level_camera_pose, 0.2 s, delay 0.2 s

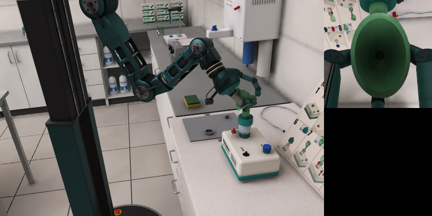R 275 443 891, 79 61 8, 24 -43 87, 24, tips 0 -19 152, 21 12 152, -15 9 152. Base. Camera 682, -3 46 89, 100 7 0
R569611473579561508524457587024t500500500i500500500m500500500 B500500500

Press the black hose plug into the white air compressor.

R566607472581557508522456587074t500474500i521512500m476513500
